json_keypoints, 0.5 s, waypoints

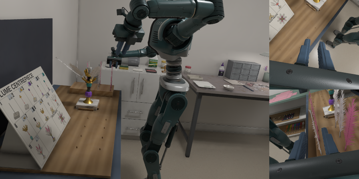R 375 -226 189, 0 97 -26, 100 0 0, 32. L 325 490 408, 24 -51 -83, -90 -44 1, 18. Base. Camera 318 1445 548, -7 -95 -30, -99 4 11
{"right": {"points": [375.0, -341.5, 220.3, 349.3, -225.5, 189.3, 401.6, -225.7, 189.5]}, "left": {"points": [295.5, 550.7, 507.6, 307.5, 481.4, 408.5, 341.6, 498.2, 408.2]}, "base": [0.0, 0.0, 0.000]}

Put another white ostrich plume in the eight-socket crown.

{"right": {"points": [375.3, -299.5, 189.2, 349.5, -183.5, 158.2, 401.9, -183.7, 158.3]}, "left": {"points": [295.5, 550.7, 507.5, 307.5, 481.5, 408.4, 341.7, 498.3, 408.1]}}
